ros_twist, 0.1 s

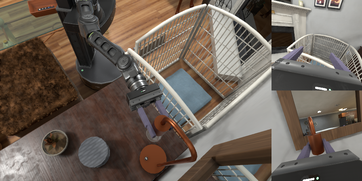R 529 -945 440, 52 -85 7, -85 -52 0, 48. L 524 208 263, 85 -40 -34, -44 -89 -6, 110. Camera 440 -1070 928, -1 44 -90, 99 13 6

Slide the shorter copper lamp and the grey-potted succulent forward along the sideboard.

right_twist: {linear: {x: -0.019, y: 0.030, z: 0.014}, angular: {x: 0.00, y: 0.00, z: 0.00}}
right_gripper: {position: 0.038}
left_twist: {linear: {x: 0.000, y: 0.000, z: 0.000}, angular: {x: 0.00, y: 0.00, z: 0.00}}
left_gripper: {position: 0.110}
